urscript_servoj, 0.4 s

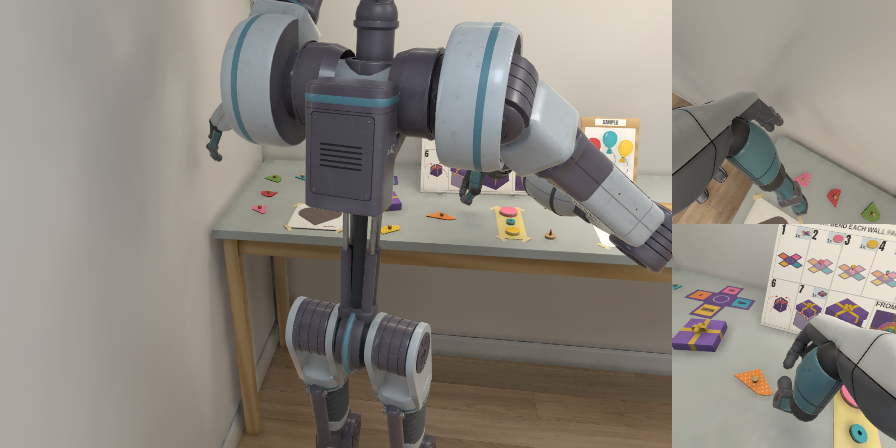R joints 39 42 -48 106 48 -53 41, 629 -72 59, -10 39 -91, 97 26 0, 5, tips 25 40 133, 27 76 135, 8 54 93. L joints 146 -7 142 142 147 8 170, 364 512 272, 58 18 -80, 75 -51 42, 119, tips 21 13 152, 30 -130 154, 6 -130 154. Torso joints 569. Base. Camera -965 -329 788, 82 34 -45, 37 -93 -2
servoj([0.6781, 0.7278, -0.8452, 1.8576, 0.8384, -0.9321, 0.7099]) # right
rq_move(243) # right
set_thumb([0.025, 0.040, 0.133]) # right
set_index([0.027, 0.076, 0.135]) # right
set_middle([0.008, 0.054, 0.093]) # right
servoj([2.5441, -0.1264, 2.4842, 2.4867, 2.5728, 0.1323, 2.9610]) # left
rq_move(0) # left
set_thumb([0.021, 0.013, 0.152]) # left
set_index([0.030, -0.130, 0.154]) # left
set_middle([0.006, -0.130, 0.154]) # left
set_torso([0.569])
set_base([0.000, 0.000, 0.0000])

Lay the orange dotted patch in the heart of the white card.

servoj([0.6615, 0.6419, -0.8736, 1.8524, 0.7341, -0.9610, 0.7715]) # right
rq_move(242) # right
set_thumb([0.024, 0.039, 0.134]) # right
set_index([0.027, 0.078, 0.135]) # right
set_middle([0.008, 0.054, 0.094]) # right
servoj([2.5450, -0.1278, 2.4845, 2.4879, 2.5731, 0.1326, 2.9613]) # left
